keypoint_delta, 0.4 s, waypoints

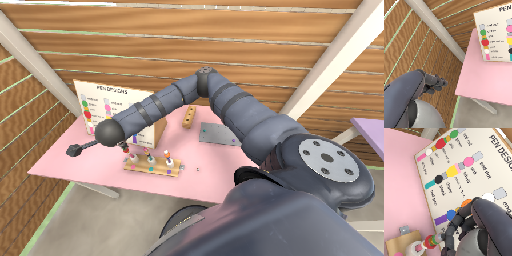R -279 464 278, 0 100 1, -54 -1 84, 0, tips 17 42 105, 19 51 107, 7 45 63, -10 43 56, -22 42 51. L -514 182 53, 0 100 0, 56 0 -83, 96, tips 15 12 123, 21 -106 124, 4 -106 125, -13 -107 122, -28 -104 102. Base. Head -34 52. Camera 624, 0 79 62, 100 0 0

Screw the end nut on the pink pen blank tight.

R500500500500500500500500500t505523483i505479483m500500500r500500500l501499501 L499500500 B500500500
